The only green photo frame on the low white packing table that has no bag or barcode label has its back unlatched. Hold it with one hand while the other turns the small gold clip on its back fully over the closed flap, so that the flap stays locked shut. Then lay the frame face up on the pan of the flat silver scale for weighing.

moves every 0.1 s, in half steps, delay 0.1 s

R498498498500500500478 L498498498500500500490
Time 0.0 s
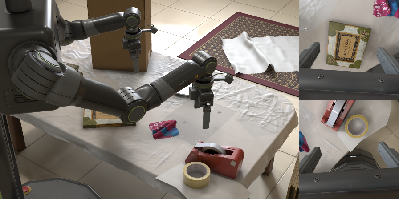C535 R536756592500600500515500401110e475714554 L475762694500600500516500401110e403720691

R502500494502500500500 L498502498500496500500
R507502487504502498460 L498508498500490500480
R514504477508504495460 L498520498500480500500
R521506466512504495460 L498532500498468498480
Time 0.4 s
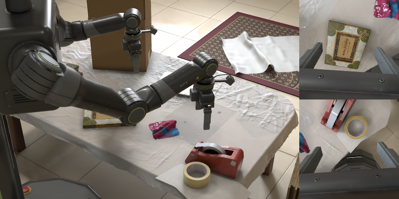C535 R538756591501600502514502401099e475715553 L475763694500600500521500402093e403721691

R527510454514506493460 L496542500498458498500
R532512445515508491460 L494552500498450500490
R534512441517508491460 L494556500498446500500
R533510439517506489460 L494556500500446500492
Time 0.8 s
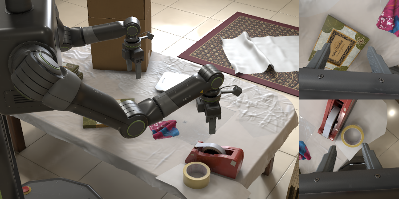C535 R544759580507599513510512401041e476720544 L474774694500600498553498415070e402725687

R531506437515506487466 L492556501500446500500
R527504436515506487500 L490556499500446500500
R525502434515506487500 L488556497500446502500
R523502432513506487500 L488556497500446502500
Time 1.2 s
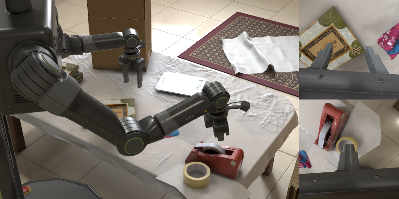C535 R551760567517595524507523403000e476726531 L473787694501600498583498445062e401730682

R521500432511504485500 L488556497502446500500
R519498432511504483500 L486556497502446500500
R515494437509504485500 L486552497502450502500
R510494443507504487500 L488544495504458502500
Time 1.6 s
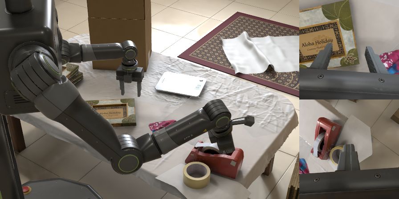C535 R556760552529590531507531405000e473731517 L470800694500600498599500483062e400734676

R507496455507502489500 L492532497504468500500
R504496470506502494500 L494522496502478500500
R503496484502500496500 L496510498500488500500
R500498494500500498500 L498502500
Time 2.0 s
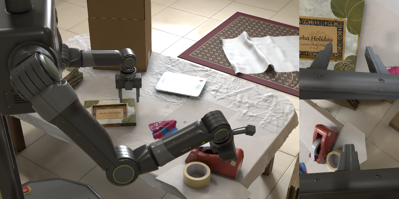C535 R558759543535587535507535406000e471733507 L468807693499600500600501506062e400736672

hold
hold
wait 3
R498498498 L500496498
hold
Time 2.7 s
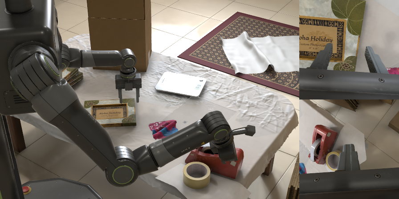C535 R558759543536587535507534406000e470733506 L468808693500600500600500506062e400736672

L498496498
hold
hold
L502504498502498500497
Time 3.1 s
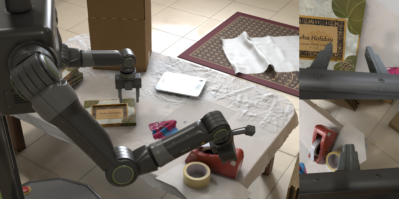C535 R558759543536587535507534406000e470733506 L468807693500600500600500506062e400736672

L504512498504498500495
L506520498504500500500
L506528498506500500500
L506534498506500500500
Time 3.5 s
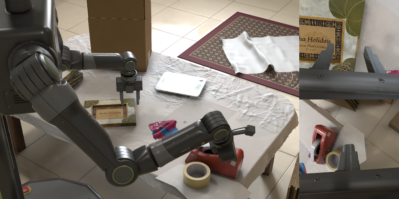C535 R558759543536587535507534406000e470733506 L469811693500600502600500507057e401738670

L504538498504500500500
L504532498
L502526498502500500460
L500518500502500500460
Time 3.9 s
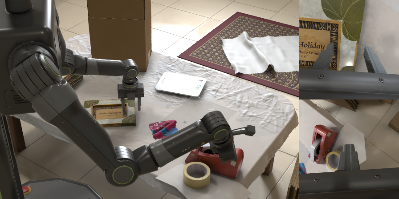C535 R558759543536587534507534406000e470733506 L470819693500600505600500507050e405739667

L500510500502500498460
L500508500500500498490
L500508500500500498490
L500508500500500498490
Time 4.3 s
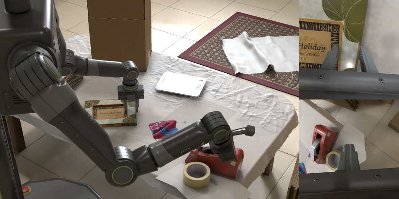C535 R558759543536587535507534406000e470733506 L470820693499600505600500507038e406740666

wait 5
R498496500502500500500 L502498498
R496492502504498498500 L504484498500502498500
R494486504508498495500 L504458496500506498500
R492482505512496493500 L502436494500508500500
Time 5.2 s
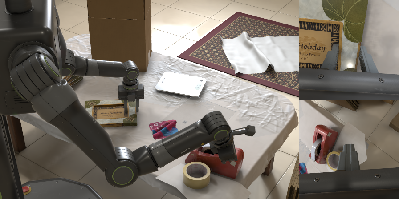C535 R558759543536586536508536407000e470733506 L471819692500600505600499506038e406740666

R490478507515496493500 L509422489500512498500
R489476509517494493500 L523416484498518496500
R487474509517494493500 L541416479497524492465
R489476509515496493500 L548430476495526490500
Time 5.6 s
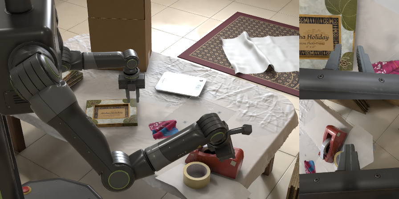C535 R556754545539580546513545412000e467735502 L473803690503600505600497496028e402738670

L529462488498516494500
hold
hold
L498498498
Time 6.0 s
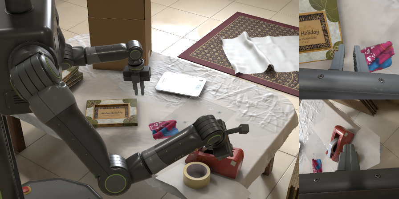C535 R554751546541575552516550415000e466735500 L480794688508600502598493484009e404737672

L498498498500500500531
L498502500
L494506502500496500540
L488514505498492502540
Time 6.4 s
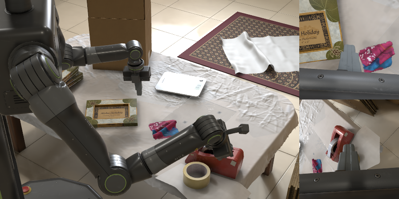C535 R554751546540575552516550415000e466735500 L480794688508600502598493484003e404737672

L483522509498490504540
L477530512498488504530
L471536514498484506500
L471536514498484506500
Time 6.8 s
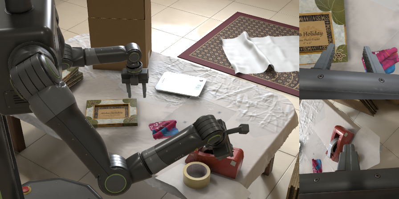C535 R554751546540575552516550415000e466735500 L476799690505600501600495492061e403737672

L475530512498486504500
L481522508498490504500
L486514505498494502500
L494506502500496500500
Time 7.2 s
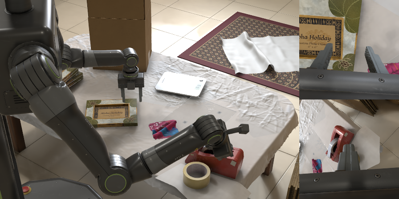C535 R554751546541575552516550415000e466735500 L471807693500600500600500502062e402737672

hold
hold
L500504498502500500497
L502512498
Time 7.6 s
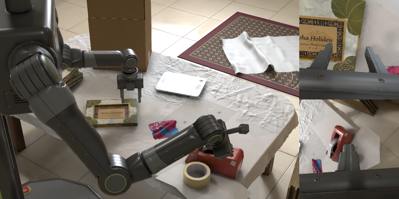C535 R554751546540575552516550415000e466735500 L470808693500600500600500504062e402737672

L506520496504500502500
L506526496506500502500
L506532496506500500500
L504536498504500500497
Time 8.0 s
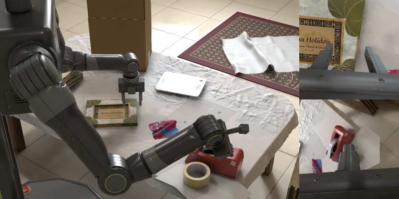C535 R554751546540575552516550415000e466735500 L471812692499600503600500504059e404738669

L502532498
L500524498502502500460
L498516500502500500460
L500510500500500498460
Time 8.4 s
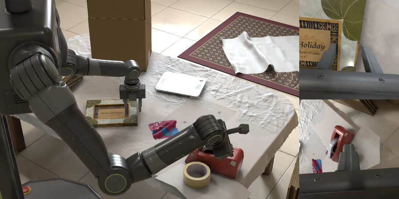C535 R554751546540575552516550415000e466735500 L472820692499600505600501504042e408740666

L500508498500500498490
L500508498500500500490
L500508498500500500490
hold
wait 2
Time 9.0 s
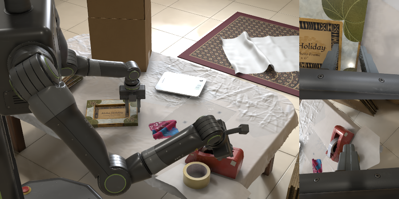C535 R554751546541575552516550415000e466735500 L472820692499600505600500504038e408740666

hold
R496496502502500500500 L500498498
R494492504504498498500 L502484498500502500500
R492486503508498495500 L504460496500506500500
R490480503510496495500 L504436494500508500500
R486476505512496495500 L511420489500512498500
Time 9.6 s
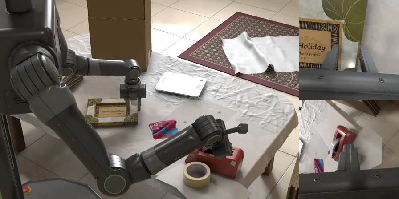C535 R554750547541573555518553417000e465736499 L473816692500600505600500502038e406740666

R485474507514496493500 L521414486498518496500
R483474507515494493500 L539416479495524492500
R483472507515494493500 L558416473495532488500
R482472505516494495500 L576418466493538483500
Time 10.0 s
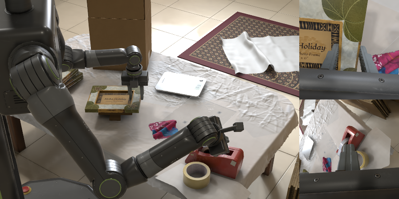C535 R551744549542565563523560423000e462737496 L478799689505600503599496488038e404737671

R482470505516494495500 L587418459490542479500
R481468508515494493500 L587418453490546477500
R479470508514496493500 L584416447492546475500
R478470506514496495500 L578414442490548473500
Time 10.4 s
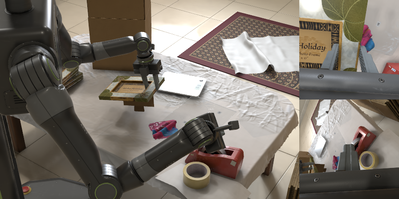C535 R547739550542557571529566431000e459737493 L494783681518598495591481462038e413735673

R478470506516494495500 L573414434490550473500
R478470506516494495500 L567418429490550473500
R478470504514494495500 L560420423488550473500
R478470504514494495500 L552422418486548471500
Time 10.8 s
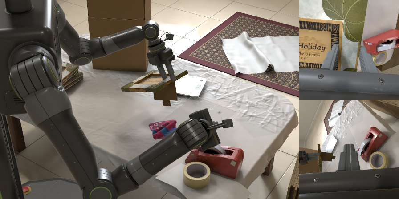C535 R543732552541546578534572439000e456738489 L512764668533592477564460434038e424732673

R476470504514494495500 L546424414484548471500
R476470504512496495500 L539428409480548471500
R478472504512496497500 L535432405476546474500
R478472504514494497500 L527438402474544474500
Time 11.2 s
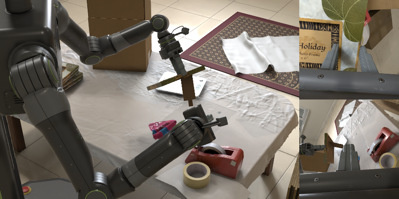C535 R537725553540536585540577449000e454739486 L524746646539576449519439423038e435730670

R476470504514494497500 L520440398470542474500
R474470504512496497500 L512442395464540479500
R474470504512496497500 L506444395460538481500
R476470502514494497500 L500448398459536485500
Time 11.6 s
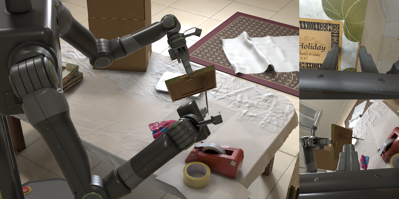C535 R533719554537527589543580458000e451739484 L530733624530553421482421441038e445729662

R476472502512494497500 L497452402455534489500
R476472502512494497500 L493452406453532492500
R474472502512496497500 L487454411452530496500
R474472502512496497500 L484456421454526500500
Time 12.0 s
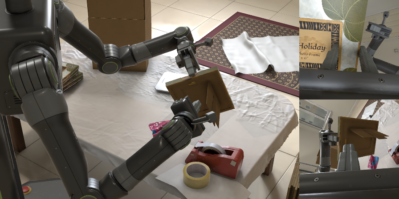C535 R528713555533517593546583468000e449739481 L530722601509519402463410479038e454728649

R474472502512494497500 L483458431456524501500
R474472502512494497500 L484464443460522501500
R474472502512494499500 L484470453466520503500
R474470500512496499500 L485474465472516504500
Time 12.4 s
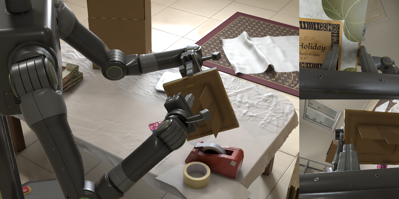C535 R523708555531509595548584476000e447739479 L527714587491488401463408514038e459727637

R474470500512496499500 L486476473474512504500
R474472500512494499500 L486480477476512504500
R474472502512494499500 L488482479478512504500
R474474500512494499500 L488480479478510504500
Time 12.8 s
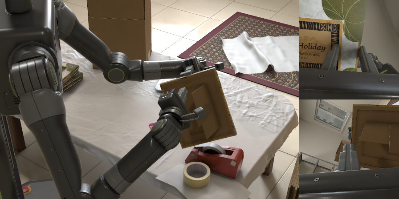C535 R517701555527499596549586487000e444739477 L524708578480465409469414540038e462725629

R474472500512496499500 L487480483478510502500
R474472500512496501500 L487482485482510501500
R474472500512494501500 L489486489484508503500
R474472498512494499500 L491490493488506503500
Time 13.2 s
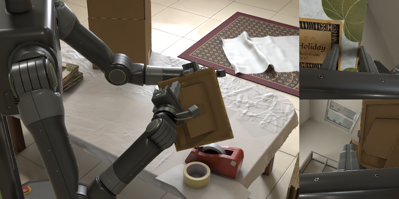C535 R511695554523490597549587497000e442739475 L522705574473451417475420555038e463724624

R474474498510494499500 L494492496492504501500
R476476500510496501500
R480478500510496501500 L496496500
R486484499 L496496500498500500500
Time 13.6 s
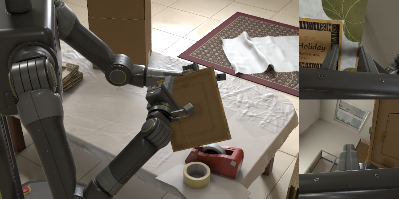C535 R506689554520482596549587506000e440738474 L521704573471446421478424561038e464723622

R490490499504498500500
hold
R496498502
hold
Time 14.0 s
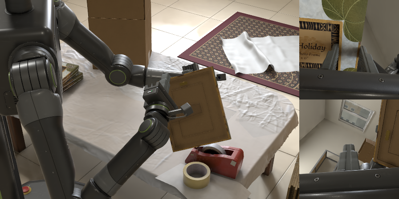C535 R504687553518479596549587510000e439738473 L521704572472445421478424561038e464723621

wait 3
L496498504
R496496504 L494498504
hold
hold
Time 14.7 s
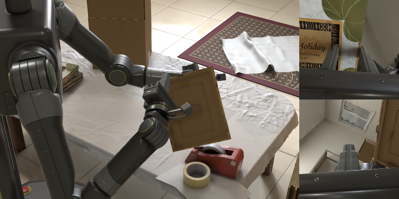C535 R504687554518479596549587510000e440738473 L521704573472445421478424561038e464723622

hold
R505510512
R512522525502500498500
R519532541506500498500
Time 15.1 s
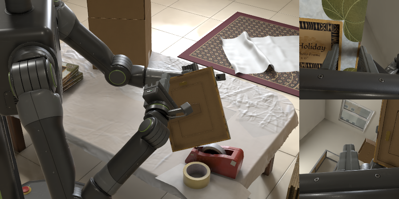C535 R505688554518479596549587510000e440739475 L521704573472445421478424561038e464723622

R526542548506500498500
R528546552506498498500
R526544550504498498500
R519534543504498498500
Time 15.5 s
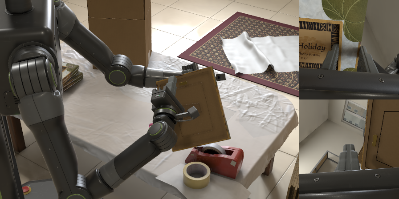C535 R510697564517473595550585515000e439746494 L521704573472445421478424561038e464723622

R514526531502500498500
R510518521
R506512520
R508514523
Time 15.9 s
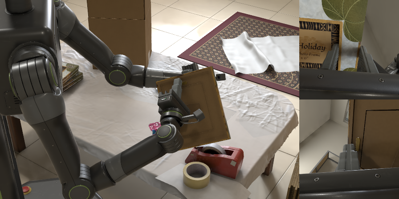C535 R514703572516471594551584517000e439747505 L521704573471445421478424561038e464723622

R510518527
R514522525498502500500
R514524521498502498500
R513528513493498492500 L492482481498502504500
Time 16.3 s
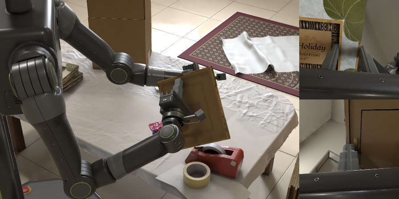C535 R515705575515470594552584519000e440747509 L521705575471446421478423560038e465722623

R512530503487492487500 L490480479499504508500
R514534499483492483500 L490476479499506510500
R516534497483492483500 L490472481497508510500
R516534499483494485500 L489470483495510512500
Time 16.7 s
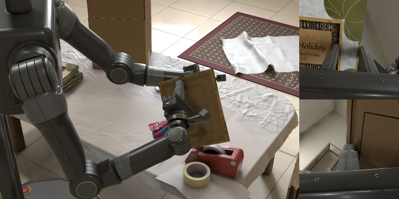C535 R516707575505470595559578522000e445745507 L522707575472448419480421557038e465722624

R516534499481496487500 L489468483495512514500
R516532499481500489500 L487468485495512512500
R516532499481500491500 L487466485495512512500
R516532499481502493500 L487466485495512512500
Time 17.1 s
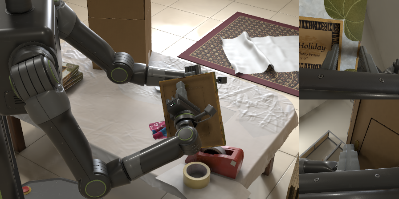C535 R516708574493473596566571524000e451743505 L522708575473449418487418555038e465722624

R516532499481502493500 L487466485493510513500
R516532499483502493500 L487466485493510513500
R518532499483504493500 L487466487493512513500
R518532499481504493500 L485466487495512512500
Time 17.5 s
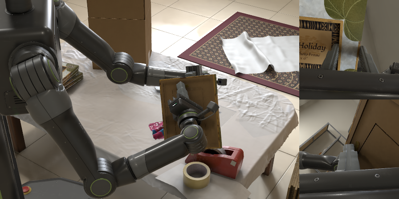C535 R516708574487477596570567526000e455741505 L523708574473450418494416553038e465722624

R518530499481504493500 L485466487493512513500
R518530497483504493500 L485464487493512513500
R518528497483504493500 L485466485493514513500
R516528497483504493500 L485466487493514513500
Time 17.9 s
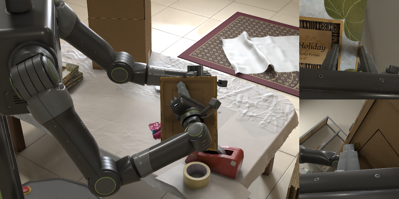C535 R516708574481481596573563527000e458740504 L523708574473451417501414551038e465722624

R516526497483506493500 L485468487493512515500
R518526497483506491500 L485468487495512514500
R518526495485506491500 L485468487495512514500
R518526495485506491500 L485470489493512513500
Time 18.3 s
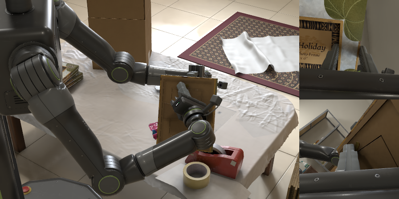C535 R516708573478484596575560527000e461739504 L523707574473451417508413549038e466721624

R518524495485506491500 L483470489493514513500
R518522495485506491500 L483470489495514512500
R520524496487506491500 L483470489495514514500
R518524497487506489500 L483472489493512515500
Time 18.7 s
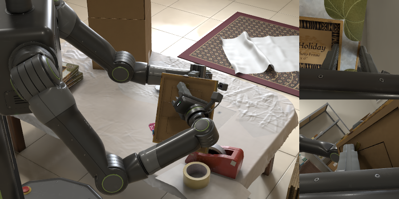C535 R516708573473488596578555529000e463737503 L524707574473452417515412546038e466721624

R520522494487506489500 L483472491493512513500
R520522494487506489500 L483472489495514512500
R522524496487506491500 L481472491495514512500
R522524496487506489500 L481472491495514512500
